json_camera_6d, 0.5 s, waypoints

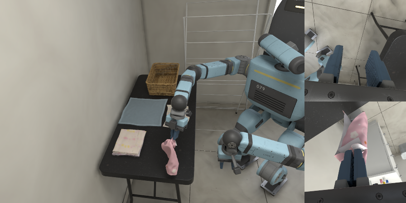R 109 168 1062, -9 93 35, 85 26 -47, 2. L 348 293 1011, 9 79 60, -98 -3 19, 41. Camera 1783, -9 -80 -60
{"right": {"position": [0.109, 0.168, 1.062], "rotation": [0.527, -0.256, 0.810, 0.845, 0.260, -0.467], "gripper": 0.002}, "left": {"position": [0.348, 0.293, 1.011], "rotation": [-0.171, 0.606, -0.777, -0.981, -0.031, 0.191], "gripper": 0.041}}

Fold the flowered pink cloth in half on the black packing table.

{"right": {"position": [0.103, 0.258, 1.047], "rotation": [0.519, -0.084, 0.851, 0.833, 0.272, -0.481], "gripper": 0.003}, "left": {"position": [0.348, 0.293, 1.011], "rotation": [-0.171, 0.604, -0.779, -0.981, -0.033, 0.190], "gripper": 0.041}}
